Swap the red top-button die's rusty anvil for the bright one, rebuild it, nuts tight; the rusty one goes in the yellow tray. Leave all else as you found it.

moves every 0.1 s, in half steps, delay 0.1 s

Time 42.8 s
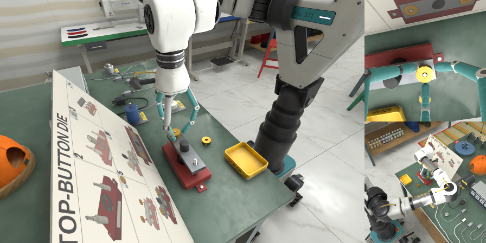C540 R494588344500600500542500591036t500476699i521512699m479512699e479510434

R502496499500656500500e503480503
R502496499500656500500t500499500
R502498499500656500500
R504498499500656500500e503486497
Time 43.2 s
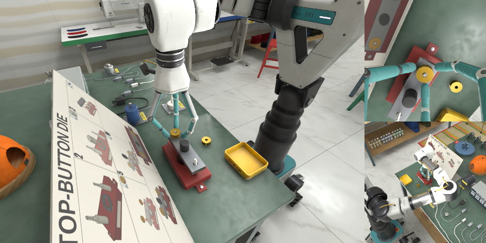C540 R494587343500600500594500535036t500475699i521512699m479512699e480507434

R504498499502658499500
R502498499502658499500e504482499
R502496499500658500500
R502498499500656500500e504480501
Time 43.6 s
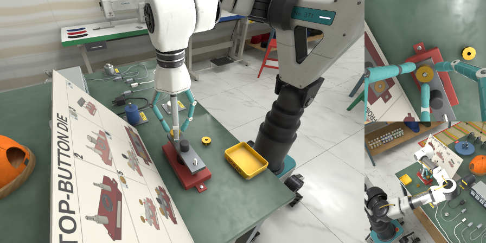C540 R494587343500600500586500448037t500475699i521512699m479512699e480505434

R502498499500656500500
R502496499500656500500
R504498499500658500500e504482501
R502498499500658500500
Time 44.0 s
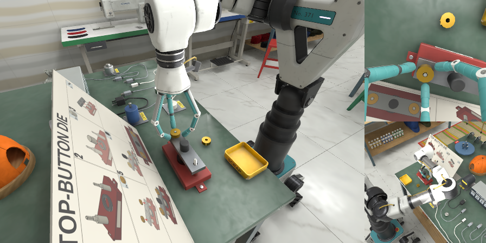C540 R494587343500600500502500400037t500475699i521512699m479512699e481501433

R502498499500656500500e506476500
R502498499500656500500
R504498499500656500500e506476500
R504498499500658500500
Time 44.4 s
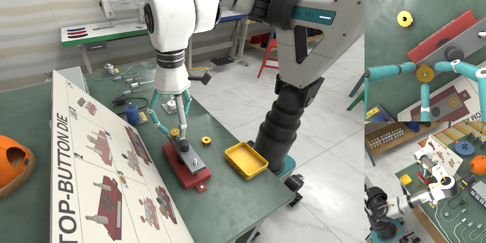C540 R494587343500600500431500428037t500475699i521512699m479512699e482498433

R504498499500658500500
R502500499500656500500t500502500i498499500m502499500e510474497
R502500499500656500500t500504500i496497500m504498500
R502500499500648500500
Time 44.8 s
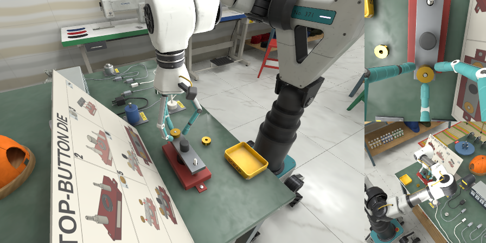C540 R494588343500600500400500509034t500476699i520512699m480512699e483494432

R502498499500606500500t500504500i496498500m504498500
Rt500504500i497499500m499500500
Rt500501500i498499499m502499499
R504498501500498500500t500507498i489494496m511493496
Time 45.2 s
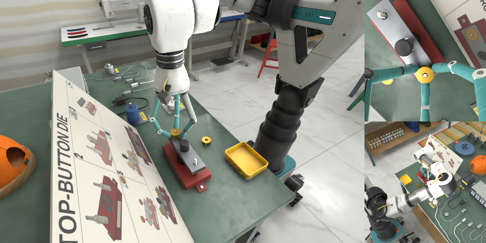C540 R494588343500600500421500561028t500480699i517510700m482511699e485491431

R504498501501454502500t500514495i480489492m520488493e497506505
R504496501500404500500t500518494i476487490m523486491
R504496499500366500500t500511496i484490494m515492495e492522507
R502496499500350500500t500510497
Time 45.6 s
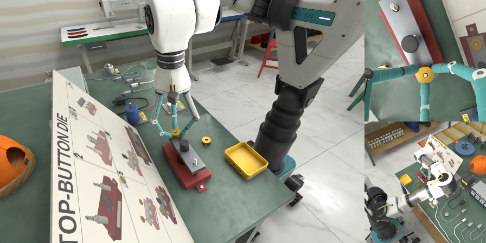C540 R494588343500600500403500525024t500482698i516509699m484509699e484493432

R502496499498344501500e490524509
R502496499500342500500t500512496i482488493m518491493
R502496499500342500500t500514495i479487491m520489492
R504496499500344500500t500516494i477486490m523488491e491528505
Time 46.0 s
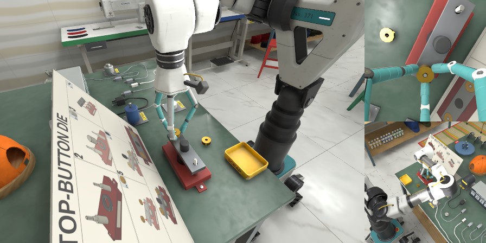C540 R494588343500600500420500440024t500482698i516509699m484509699e482497433

R502496499500344500500
R504496499500344500500e493524504
R502496499501342502500t500516495
R502496499500342500500e494522502
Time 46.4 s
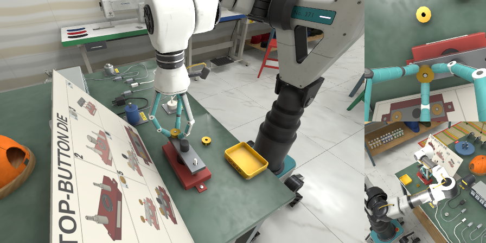C540 R494588343500600500497500400023t500482698i516509699m484509699e481501433

R502496499500342500500
R504496499500344500500e495520504
R504496499500344500500
R504496499501344502500e495516506
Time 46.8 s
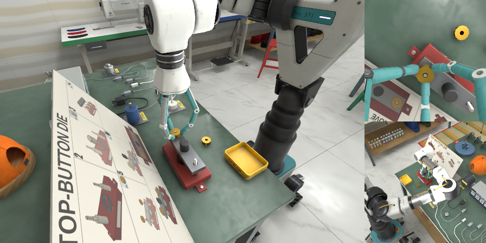C540 R494588343500600500576500435023t500482698i516509699m484509699e480504434

R504496499501342502500
R502496499500342500500e497514503
R502496499500342500500
R502496499500344500500
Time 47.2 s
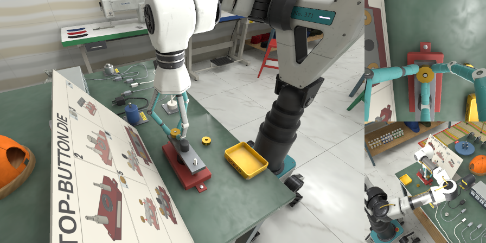C540 R494588343500600500600500508023t500482698i516509699m484509699e480506434

R504496499498344501500e497518503
R504496499498344501500
R504496499499344502500
R504496499501354502500t500512496i483489493m517491493e497516503
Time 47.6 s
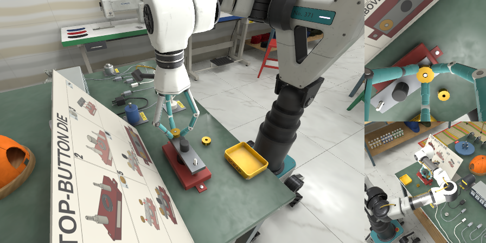C540 R494588343500600500557500582023t500482698i516509699m484509699e480509434

R504496499501394502500t500504499i494496498m506497498
R504496499500438500500t500499500i501500500m499500500
Rt500499500i501501500m499501500
Rt500498500i501500500m499501500
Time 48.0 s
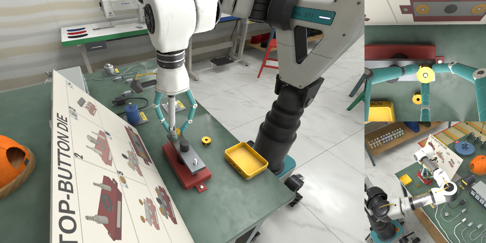C540 R494588343500600500502500600027t500481698i517510699m483510699e479511434

Rt500498500i501500500m499501500
Rt500498500i502500500m498501500
Rt500499500m499501500
Rt500501500
R502498501500528500500t500499500i502501500m498501500
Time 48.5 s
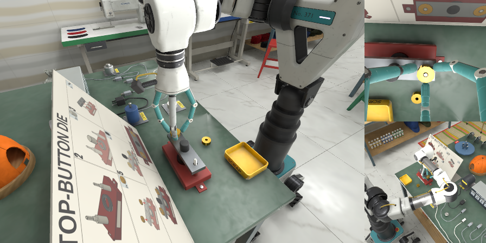C540 R494587343500600500501500600032t500478698i520511699m481511699e479511434

R502496501500574500500t500498501e501490504
R502496499500620500500t500497501i501501500
R502494499500644500500
R504496499500654500500i500501500e502484501
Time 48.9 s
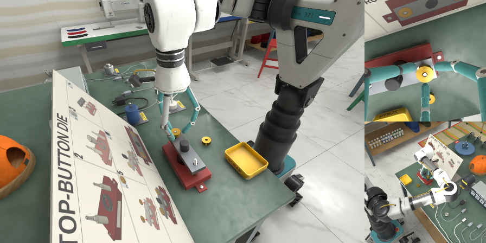C540 R494587343500600500542500591036t500476699i521512699m479512699e479510434

R502496499500656500500
R502496499502656499500
R502496499500656500500t500499500e504482499
R504498499500658500500
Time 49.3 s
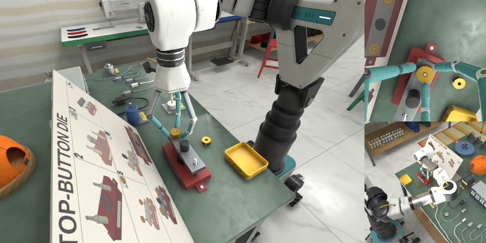C540 R494587343500600500597500524036t500476699i521512699m479512699e480507434

R504498499500658500500e504478501
R504498499500658500500
R502498499500656500500
R502498499500656500500e503484503
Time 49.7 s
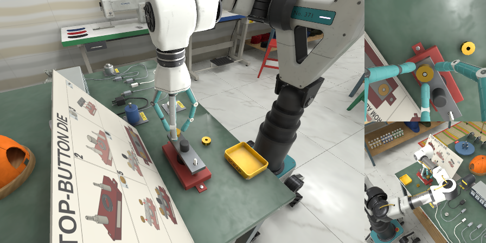C540 R494587343500600500572500431037t500475699i521512699m479512699e481503434

R502496499500656500500
R502496499500658500500e506478498
R502498499499658498500
R502498499500658500500e506476500
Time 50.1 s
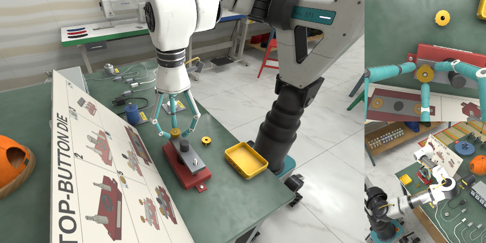C540 R494587343500600500502500400037t500475699i521512699m479512699e481501433

R502498501500656500500
R504498499500656500500e506476500
R504498499500656500500
R502500499500656500500
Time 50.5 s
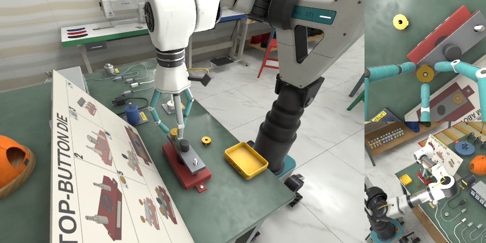C540 R494587343500600500417500445037t500475699i521512699m479512699e483496433

R502500499500656500500e510474497
R502500501500658500500t500504500i496497500m503498500
R504500499498658501500
R502498499500630500500t500504500i496498500m503498500e510476497
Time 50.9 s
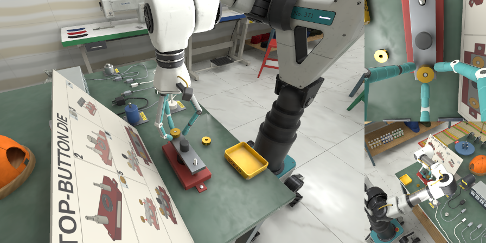C540 R494587343500600500405500531030t500478699i518510699m481511699e484492432

Rt500504500i497498500m503498500
R502498499500534500500t500502500i496498499
R504498499500512500500t500508497i488493495m511494496
R504498499501478502500t500512496i482490493m516490494
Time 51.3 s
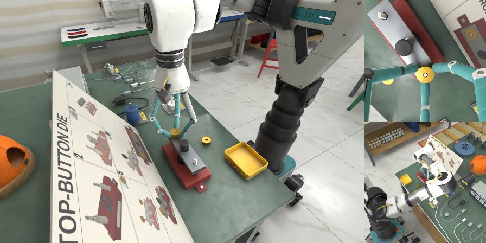C540 R494587343500600500421500561027t500480699i517509699m483510699e485489431

R504498499501428502500t500512496m516490494
R504496499500382500500i483491494e489526505
R502496501500356500500i485490494m516492494
R502496501500346500500
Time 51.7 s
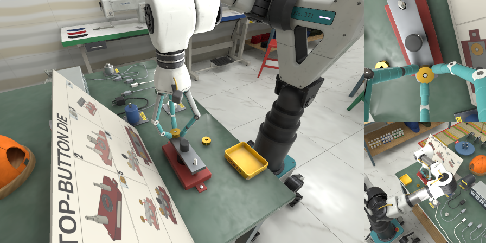C540 R494587343500600500401500514024t500482698i515509699m483509699e484492432

R502498501500344500500i484489494m517492494e488528510
R502496501500342500500t500514496i481488493m520490493
R502496499500342500500t500516495i478487491m522489492
R502496499500342500500i477486491m523488491e491528505
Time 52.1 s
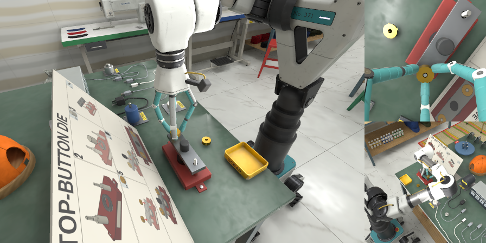C540 R494587343500600500420500440024t500482698i516509699m484509699e483496433

R502496499500344500500
R502496499500344500500e494522502
R502496499501344502500
R502496499501342502500e495518504
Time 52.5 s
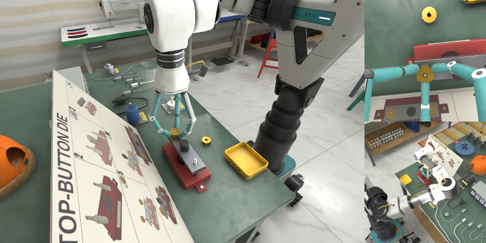C540 R494587343500600500508500400023t500482698i516509699m484509699e481501433

R504498499501342502500
R502498499500342500500
R502496499500344500500e495522504
R502496499500344500500
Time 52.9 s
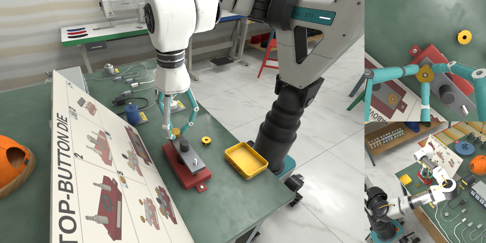C540 R494587343500600500576500435023t500482698i516509699m484509699e481504434

R504496499501344502500e497514503
R504498499500342500500
R504496499500342500500e497514503
R504496499500342500500
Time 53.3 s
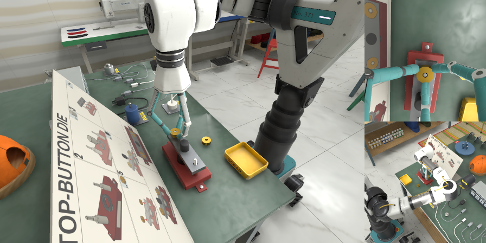C540 R494587343500600500598500519023t500482698i516509699m484509699e480506434

R504496499500344500500
R504496499498344501500e497518503
R504496499498346501500
R504496499498372501500t500508498i488493496m512494496
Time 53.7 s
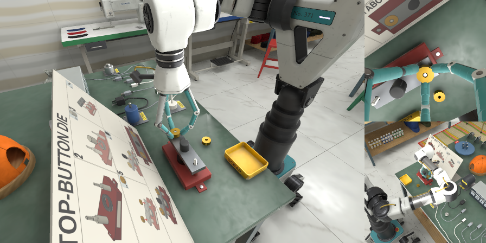C540 R494587343500600500547500588023t500482698i516509699m484509699e479509434

R504498499501418502500t500499500i500499500m501500500
R504498499501460502500i501500500m499500500
Rt500498500i501500500m499501500
R502498501t500498500i501500500m499501500
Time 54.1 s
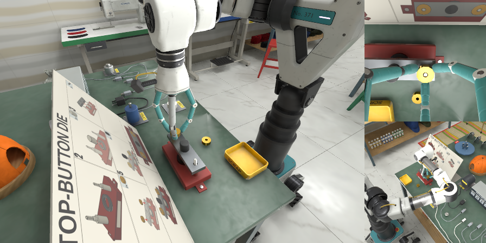C540 R494587343500600500501500600028t500480699i518510700m482510699e479511434

Rt500497500i502501500m498501500
Rt500499500
R502498499500500500500t500499500i503502500m498501500
Rt500499500m498501500
R502498499500508500500t500498501
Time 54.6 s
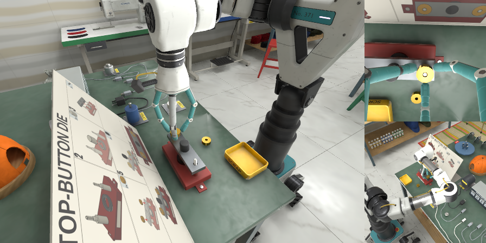C540 R494587343500600500501500600032t500478699i520511700m481511699e479511434

R504496499500550500500m499501500e501494502
R504496499500598500500
R504494499500634500500t500499500e502482501
R502496499500650500500
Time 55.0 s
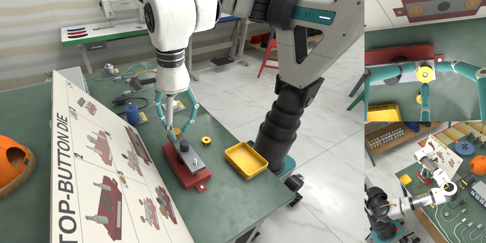C540 R494587343500600500523500597036t500476700i521512700m479512699e479510434

R502496499500656500500e503480503
R502496499500658500500
R502496499500658500500
R504496499500656500500e502486501
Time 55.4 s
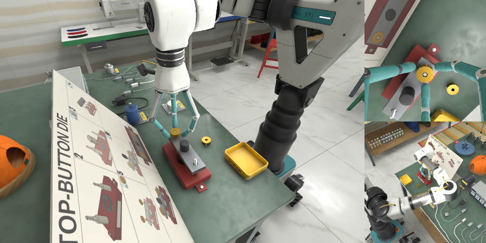C540 R494587343500600500589500545037t500475700i521512700m479512699e480507434

R504498499500656500500
R504498499500656500500e504478501
R502498499500656500500
R502498499500658500500e504480501
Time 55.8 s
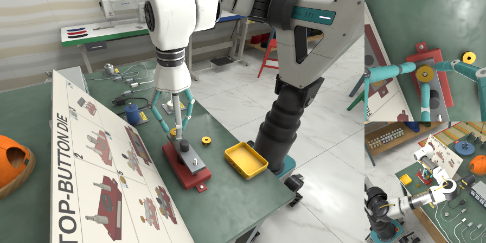C540 R494587343500600500586500449037t500475700i521512700m479512699e481503434

R502498499500658500500
R502498499500658500500e504482501
R502498501500656500500
R502498499500656500500e506476500
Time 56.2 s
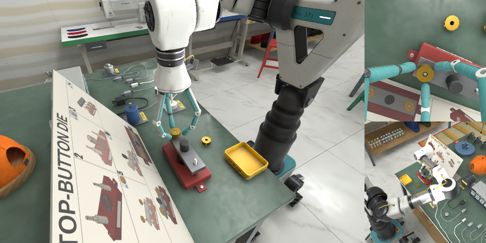C540 R494587343500600500513500401037t500475700i521512700m479512699e481500433

R502496499500656500500
R504498499500658500500e508472498
R504498499500658500500
R502498501500656500500
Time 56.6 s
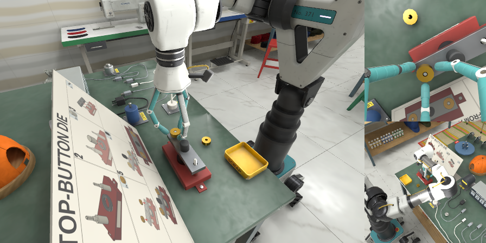C540 R494587343500600500439500420037t500475700i521512700m479512699e482497433

R502498499498656501500e509474502
R504498501498656501500t500503500i497498500m502499500
R504500499498658501500t500505500i495497500m504498500
R504502499500648500500t500505500e509478495
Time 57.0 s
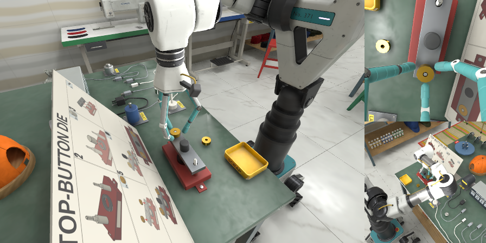C540 R494587343500600500400500509034t500477700i520511700m480512699e484491432

R502500499500606500500t500505500i496498500m503498500
Rt500502500i496499499
Rt500508497i488494495m510494496
R502498499500498500500t500515494i479489491m519489492
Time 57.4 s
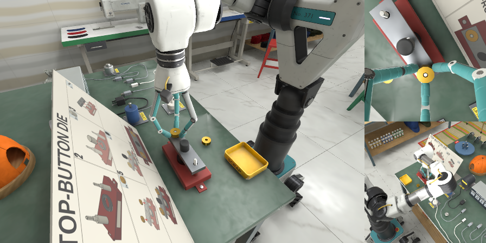C540 R494587343500600500420500560027t500481700i518509700m483511699e485489431

R502498499500454500500t500518493i475487489m522487490
R502496499500404500500t500514495i479489492m518489493e491522505
R502496501500366500500t500510497i483491494m515492495
R502496501500350500500i484490494e487530506
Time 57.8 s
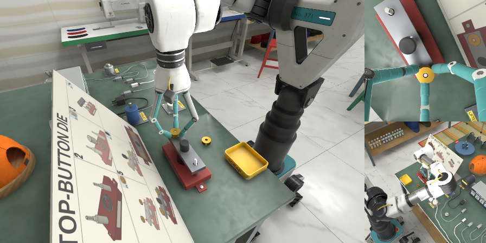C540 R494587343500600500410500544023t500483698i515509699m484509698e485491432

R502496501500344500500t500511497m516493495
R502496499500344500500t500513496i482488493m518492494e491524505
R502496499500342500500t500515495i479487491m521490492
R502496499500344500500t500517494i477486490m523489491
